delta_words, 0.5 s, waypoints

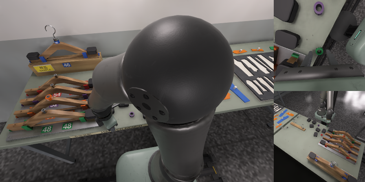R -136 591 240, 0 100 0, 63 0 -77, 46. Base. Camera 627, 0 79 62, 100 0 0

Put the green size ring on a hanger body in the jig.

R down 20 tipaway 0 B500500500
